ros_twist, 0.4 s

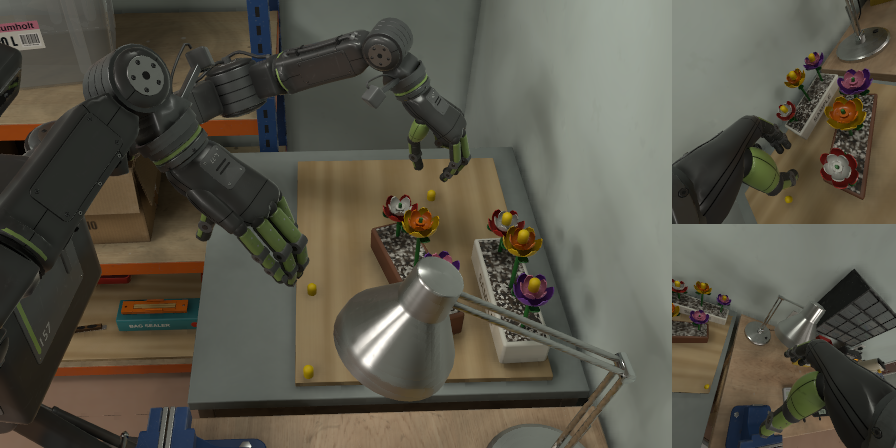R 401 -49 396, 0 0 -100, 97 -25 0, 96, tips 15 -12 123, 21 106 124, 4 106 125, -13 107 122, -28 104 102. L 606 362 186, -4 0 -100, -96 28 4, 31, tips 15 -23 125, 23 -70 126, 7 -70 125, -10 -40 66, -21 -39 59. Base. Camera 567 -610 998, -9 71 -70, 99 13 0

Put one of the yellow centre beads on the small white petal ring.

right_twist: {linear: {x: 0.000, y: -0.001, z: 0.000}, angular: {x: 0.00, y: 0.00, z: 0.00}}
right_gripper: {position: 0.096}
right_thumb: {thumb_x: 0.000, thumb_y: 0.000, thumb_z: 0.000}
right_index: {index_x: 0.000, index_y: 0.000, index_z: 0.000}
right_middle: {middle_x: 0.000, middle_y: 0.000, middle_z: 0.000}
right_ring: {ring_x: 0.000, ring_y: 0.000, ring_z: 0.000}
right_little: {little_x: 0.000, little_y: 0.000, little_z: 0.000}
left_twist: {linear: {x: 0.013, y: 0.204, z: -0.116}, angular: {x: 0.01, y: -0.03, z: 0.25}}
left_gripper: {position: 0.032}
left_thumb: {thumb_x: 0.000, thumb_y: 0.000, thumb_z: 0.000}
left_index: {index_x: 0.000, index_y: 0.000, index_z: 0.000}
left_middle: {middle_x: 0.000, middle_y: 0.000, middle_z: 0.000}
left_ring: {ring_x: 0.000, ring_y: 0.000, ring_z: 0.000}
left_little: {little_x: 0.000, little_y: 0.000, little_z: 0.000}
cmd_vel: {linear: {x: 0.000, y: 0.000}, angular: {z: 0.000}}
